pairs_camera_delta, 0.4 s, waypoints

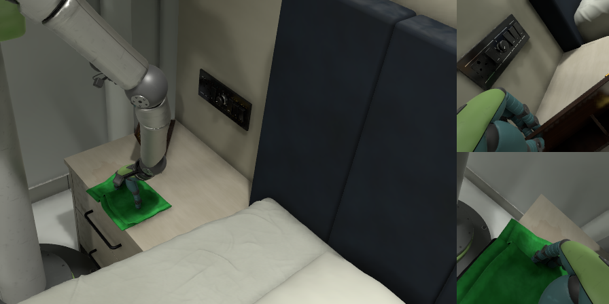R -306 132 1580, -10 78 61, -67 -51 54, 94, tips 16 -7 123, 21 97 126, 4 106 125, -12 107 122, -28 104 102. L -273 -132 1727, 17 80 57, -98 5 21, 2, tips 15 -37 124, 21 -54 126, 4 -54 125, -13 -52 122, -27 -51 109. Camera 1577, 9 -79 -61

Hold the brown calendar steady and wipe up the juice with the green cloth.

R: position x=+38 y=+22 z=-15 rotation rx=-0.7 ry=+0.4 rz=-0.5 grip=-15 thumb thumb_x=+0 thumb_y=+0 thumb_z=+1 index index_x=-1 index_y=-5 index_z=+1 middle middle_x=+0 middle_y=-4 middle_z=+2 ring ring_x=+0 ring_y=+0 ring_z=+0 | L: position x=+0 y=+0 z=+0 rotation rx=+0.0 ry=+0.0 rz=+0.1 grip=-2 thumb thumb_x=-1 thumb_y=-9 thumb_z=-3 index index_x=-1 index_y=+9 index_z=-3 middle middle_x=+0 middle_y=+2 middle_z=-1 ring ring_x=+0 ring_y=+2 ring_z=-1 little little_x=+0 little_y=+0 little_z=+0
